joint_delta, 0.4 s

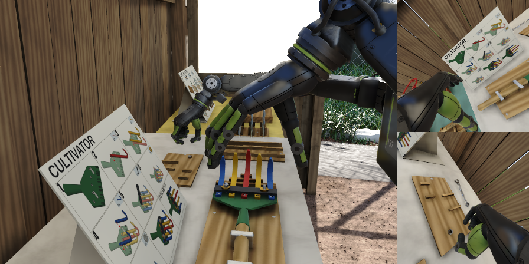R joints 91 48 -96 52 116 -55 -38, 641 -365 52, 0 1 -100, 82 57 1, 13, tips 17 27 106, 17 66 108, 6 44 74, -10 41 66, -21 39 60. L joints 95 73 -52 118 86 -101 41, 403 328 272, 0 0 -100, -100 0 0, 96, tips 15 12 123, 21 -106 124, 4 -106 125, -13 -107 122, -28 -104 102. Torso joints 327. Base. Camera 406 814 451, 16 -95 -28, -99 -16 -1

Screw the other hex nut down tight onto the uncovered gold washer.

R493515491538483528536500t499500500i500500500m500499499r500500499l500500500
